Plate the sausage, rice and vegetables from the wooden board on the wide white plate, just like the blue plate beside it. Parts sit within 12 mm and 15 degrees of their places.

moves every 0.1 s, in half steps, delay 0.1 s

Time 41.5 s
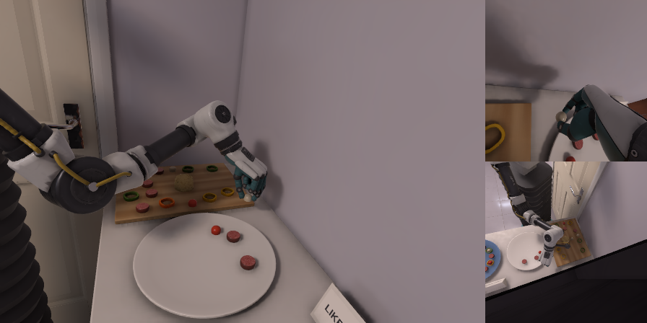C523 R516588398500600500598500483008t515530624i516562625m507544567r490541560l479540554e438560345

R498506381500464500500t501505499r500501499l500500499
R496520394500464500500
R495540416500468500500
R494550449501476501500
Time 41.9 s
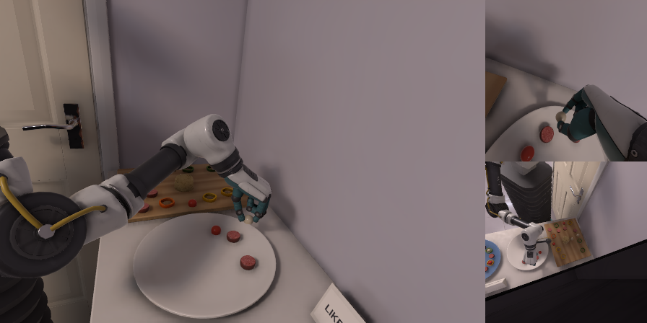C523 R517590375500600500600500507008t515530624i516562625m507544567r490541559l478540553e445557309

R497548476
R499538496500496500500
R500526503
R500514503t500502500i500497500
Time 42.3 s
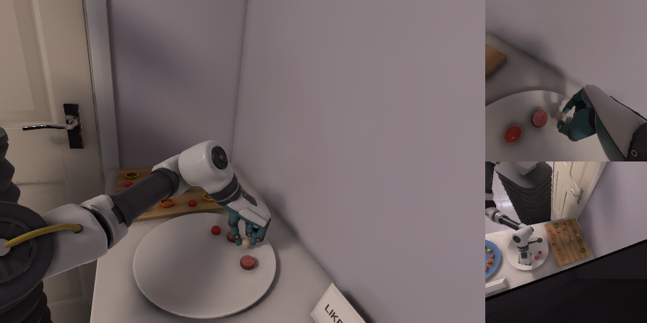C523 R516599368500600500598500518008t516530624i516562625m507544567r490542559l478540553e445553297

R500506500t499500500i500499500
Rt500498500i500502500
Rt500496500i500504500
Ri500504500
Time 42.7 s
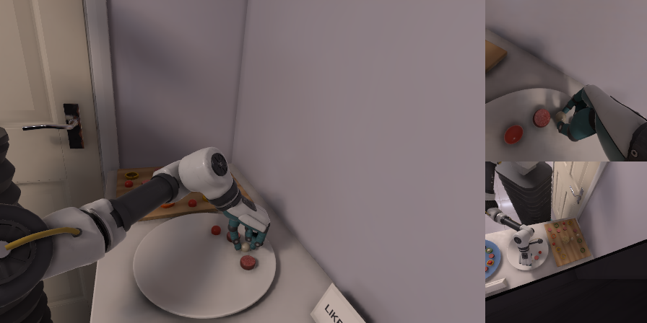C523 R516602369500600500598500518010t515528624i515563625m507544567r490542559l478540553e443554298

Ri500503500m500500502r500500502l500500502
Rt500498500i500502500m500500505r500499504l500499504
Ri500502500m500500505r500499505
Rm500499504r500499503l501499503
